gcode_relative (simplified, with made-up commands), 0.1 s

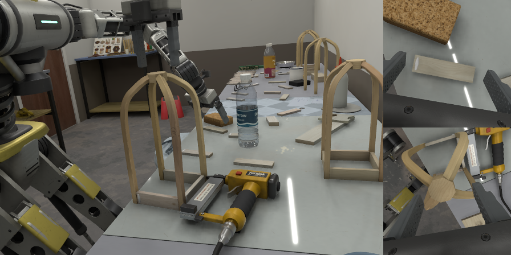R 363 -85 307, 0 0 -100, 91 -42 0, 70. L 461 365 52, 34 36 -87, 73 -69 0, 110. Base. Camera 474 -738 359, -8 95 -29, 99 5 -9

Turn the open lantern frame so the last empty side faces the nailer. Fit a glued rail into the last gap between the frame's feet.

T1 G91 G1 X-0.9 Y-0.1 Z-0.2 A0.0 B-0.1 C0.3 S69.5
